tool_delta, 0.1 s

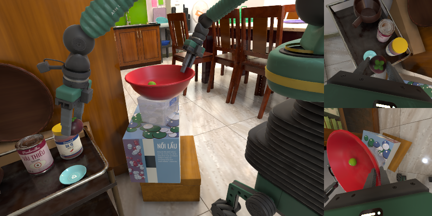R 99 268 942, -43 86 -26, 74 50 45, 15. L -299 287 490, -35 93 3, 9 0 100, 57. Base. Camera 920, -3 45 89, 100 7 0

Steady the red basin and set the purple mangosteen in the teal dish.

R500500500499500500494 L500476549502501496494 B500500500
